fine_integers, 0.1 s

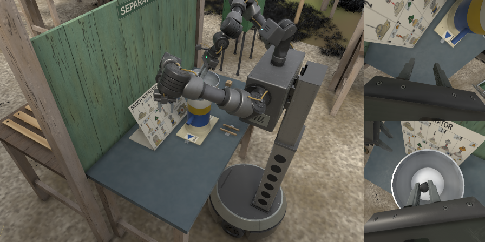R 401 89 390, 32 28 -91, 66 -75 -1, 20. L 477 319 281, 0 0 -100, -90 -44 0, 48. Base. Camera -134 1179 1194, 37 -62 -69, -86 -52 0
40100,8894,39016,-27357,-10223,-6058,2039,47733,31913,28111,-26599,16682,41,4842,0,0,0

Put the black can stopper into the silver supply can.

40030,8862,37901,-27362,-10216,-6069,0,47691,31868,28140,-26592,16678,41,4842,-2,0,-2
